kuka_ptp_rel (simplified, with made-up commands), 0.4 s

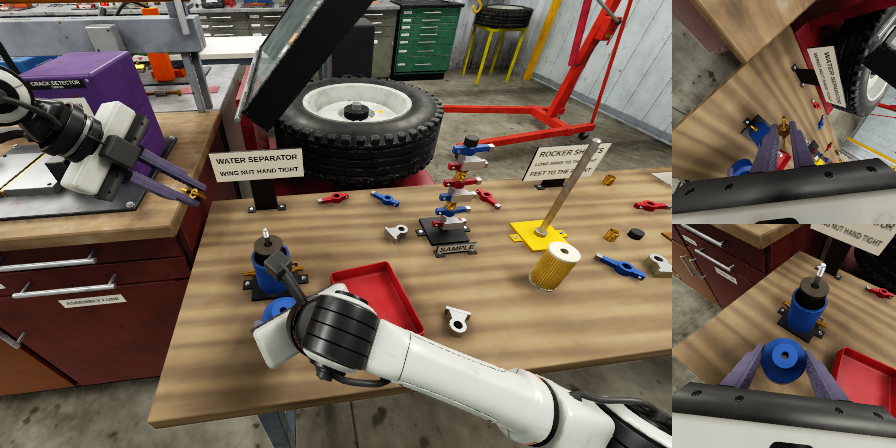R joints 49 2 -77 105 -155 77 40, 404 187 62, 42 50 -76, 77 -64 0, 72. L joints 81 86 -72 106 -80 62 100, 507 382 213, 51 -33 -80, 83 -5 55, 20. Torso joints 350. Base. Head 15 41. Camera 151 22 527, 72 20 -66, 26 -96 0

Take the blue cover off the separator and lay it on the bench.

R: PTP_REL {A1 -2.91, A2 1.00, A3 -2.48, A4 -3.01, A5 -3.16, A6 -4.98, A7 -0.03}
R: GRIP(62.5)
L: GRIP(0.0)
